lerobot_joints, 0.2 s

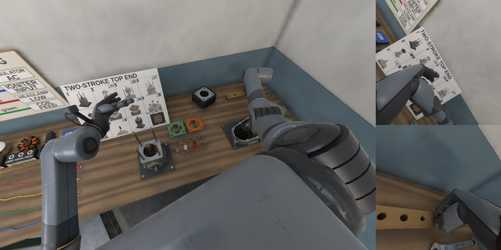R joints 27 36 29 41 13 -46 4, 540 -703 33, -1 0 -100, 77 -64 0, 4, tips 17 35 124, 24 56 125, 6 55 124, -13 40 66. L joints 2 16 -12 119 -147 47 -88, 549 0 295, 37 -92 -10, -83 -38 40, 96, tips 17 13 122, 29 -106 123, 6 -107 125, -18 -107 121. Torso joints 716. Base. Camera 112 -34 678, 48 -27 -83, -48 -88 0
{"right_j1.pos": 27.0, "right_j2.pos": 35.7, "right_j3.pos": 28.6, "right_j4.pos": 40.7, "right_j5.pos": 13.4, "right_j6.pos": -46.3, "right_j7.pos": 4.1, "right_grip.pos": 4, "right_thumb_x.pos": 16.5, "right_thumb_y.pos": 35.4, "right_thumb_z.pos": 123.6, "right_index_x.pos": 24.3, "right_index_y.pos": 56.3, "right_index_z.pos": 125.1, "right_middle_x.pos": 5.6, "right_middle_y.pos": 54.8, "right_middle_z.pos": 124.4, "right_ring_x.pos": -13.1, "right_ring_y.pos": 40.2, "right_ring_z.pos": 66.3, "left_j1.pos": 2.3, "left_j2.pos": 15.8, "left_j3.pos": -12.2, "left_j4.pos": 119.1, "left_j5.pos": -147.1, "left_j6.pos": 46.9, "left_j7.pos": -88.4, "left_grip.pos": 100, "left_thumb_x.pos": 16.8, "left_thumb_y.pos": 12.6, "left_thumb_z.pos": 122.0, "left_index_x.pos": 29.1, "left_index_y.pos": -106.0, "left_index_z.pos": 123.5, "left_middle_x.pos": 5.6, "left_middle_y.pos": -106.9, "left_middle_z.pos": 124.6, "left_ring_x.pos": -18.0, "left_ring_y.pos": -107.0, "left_ring_z.pos": 121.0, "t1.pos": 715.9, "forward.pos": 0.0, "left.pos": 0.0, "turn_left.pos": 0.0}

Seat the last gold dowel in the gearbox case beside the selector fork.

{"right_j1.pos": 27.0, "right_j2.pos": 35.7, "right_j3.pos": 28.6, "right_j4.pos": 40.5, "right_j5.pos": 13.4, "right_j6.pos": -46.2, "right_j7.pos": 4.0, "right_grip.pos": 0, "right_thumb_x.pos": 18.4, "right_thumb_y.pos": 51.7, "right_thumb_z.pos": 118.3, "right_index_x.pos": 23.3, "right_index_y.pos": 45.6, "right_index_z.pos": 121.5, "right_middle_x.pos": 5.6, "right_middle_y.pos": 47.7, "right_middle_z.pos": 121.2, "right_ring_x.pos": -13.1, "right_ring_y.pos": 40.2, "right_ring_z.pos": 63.7, "left_j1.pos": 2.3, "left_j2.pos": 15.8, "left_j3.pos": -12.2, "left_j4.pos": 119.0, "left_j5.pos": -147.2, "left_j6.pos": 46.9, "left_j7.pos": -88.4, "left_grip.pos": 100, "left_thumb_x.pos": 16.8, "left_thumb_y.pos": 12.6, "left_thumb_z.pos": 122.0, "left_index_x.pos": 29.1, "left_index_y.pos": -105.9, "left_index_z.pos": 123.5, "left_middle_x.pos": 5.6, "left_middle_y.pos": -106.9, "left_middle_z.pos": 124.6, "left_ring_x.pos": -18.0, "left_ring_y.pos": -107.0, "left_ring_z.pos": 121.0, "t1.pos": 715.9, "forward.pos": 0.0, "left.pos": 0.0, "turn_left.pos": 0.0}
